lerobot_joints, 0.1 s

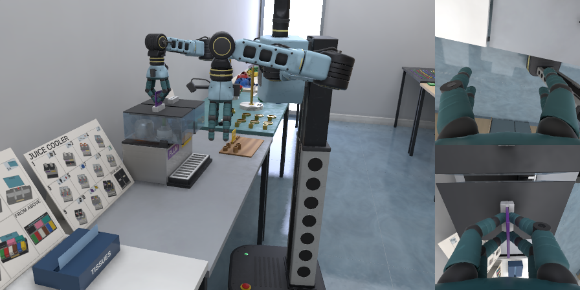R joints 88 5 -78 64 -95 98 70, 523 24 341, -2 5 -100, -98 19 3, 0, tips 19 -7 130, 19 7 131, -19 7 130, -19 -7 130. L joints 86 124 -73 119 -81 101 -94, 236 529 377, 0 0 -100, 0 -100 0, 112, tips 19 66 131, 19 -66 131, -19 -66 131, -19 66 131. Torso joints 749. Base. Camera 168 1524 677, 7 -94 -33, -100 -8 2
{"right_j1.pos": 87.9, "right_j2.pos": 4.8, "right_j3.pos": -77.9, "right_j4.pos": 64.5, "right_j5.pos": -94.8, "right_j6.pos": 97.8, "right_j7.pos": 70.4, "right_grip.pos": 0, "right_thumb_x.pos": 18.6, "right_thumb_y.pos": -6.9, "right_thumb_z.pos": 130.3, "right_index_x.pos": 18.6, "right_index_y.pos": 6.8, "right_index_z.pos": 130.7, "right_middle_x.pos": -18.6, "right_middle_y.pos": 7.1, "right_middle_z.pos": 130.3, "right_ring_x.pos": -18.6, "right_ring_y.pos": -6.6, "right_ring_z.pos": 130.2, "left_j1.pos": 86.4, "left_j2.pos": 124.2, "left_j3.pos": -72.7, "left_j4.pos": 119.1, "left_j5.pos": -81.2, "left_j6.pos": 101.5, "left_j7.pos": -93.9, "left_grip.pos": 100, "left_thumb_x.pos": 18.6, "left_thumb_y.pos": 66.1, "left_thumb_z.pos": 131.0, "left_index_x.pos": 18.6, "left_index_y.pos": -66.1, "left_index_z.pos": 131.0, "left_middle_x.pos": -18.6, "left_middle_y.pos": -66.1, "left_middle_z.pos": 131.0, "left_ring_x.pos": -18.6, "left_ring_y.pos": 66.1, "left_ring_z.pos": 131.0, "t1.pos": 749.0, "forward.pos": 0.0, "left.pos": 0.0, "turn_left.pos": 0.0}

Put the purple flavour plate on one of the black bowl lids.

{"right_j1.pos": 88.1, "right_j2.pos": 2.6, "right_j3.pos": -79.1, "right_j4.pos": 61.8, "right_j5.pos": -95.4, "right_j6.pos": 98.3, "right_j7.pos": 70.0, "right_grip.pos": 0, "right_thumb_x.pos": 18.6, "right_thumb_y.pos": 11.2, "right_thumb_z.pos": 121.0, "right_index_x.pos": 18.6, "right_index_y.pos": -22.6, "right_index_z.pos": 110.9, "right_middle_x.pos": -18.6, "right_middle_y.pos": -20.9, "right_middle_z.pos": 111.7, "right_ring_x.pos": -18.6, "right_ring_y.pos": 20.7, "right_ring_z.pos": 111.7, "left_j1.pos": 86.4, "left_j2.pos": 124.2, "left_j3.pos": -72.7, "left_j4.pos": 119.0, "left_j5.pos": -81.2, "left_j6.pos": 101.5, "left_j7.pos": -93.9, "left_grip.pos": 100, "left_thumb_x.pos": 18.6, "left_thumb_y.pos": 66.1, "left_thumb_z.pos": 131.0, "left_index_x.pos": 18.6, "left_index_y.pos": -66.1, "left_index_z.pos": 131.0, "left_middle_x.pos": -18.6, "left_middle_y.pos": -66.1, "left_middle_z.pos": 131.0, "left_ring_x.pos": -18.6, "left_ring_y.pos": 66.1, "left_ring_z.pos": 131.0, "t1.pos": 749.1, "forward.pos": 0.0, "left.pos": 0.1, "turn_left.pos": 0.0}
